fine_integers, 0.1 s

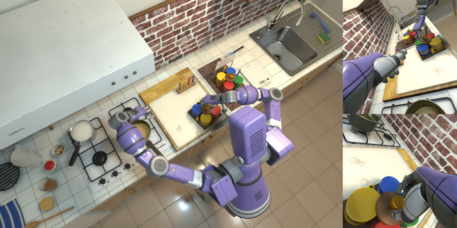R 472 -94 146, 0 -1 -100, 83 56 -1, 36, tips 13 21 124, 24 73 125, 7 72 125, -10 41 58. L 558 332 300, 0 -10 -100, -31 95 -9, 0, tips 65 -95 80, 23 -80 105, 5 -84 111, -13 -79 106. Base. Camera 96 435 1411, 33 -21 -92, -53 -85 1
47217,-9383,14630,14710,27698,-148,3627,1330,2146,12417,2393,7327,12516,655,7220,12463,-978,4065,5760,55760,33205,30015,4952,-30859,1499,0,6487,-9521,7997,2279,-8007,10475,491,-8400,11082,-1328,-7851,10575,0,0,0

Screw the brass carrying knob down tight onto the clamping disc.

47339,-9443,14630,7847,30403,-22,3751,1394,2031,12422,2396,7298,12521,652,7263,12456,-978,4065,6260,55767,33289,29928,4954,-30850,1494,0,6495,-9521,7989,2259,-8062,10511,492,-8458,11107,-1363,-7816,10620,0,-2,-1
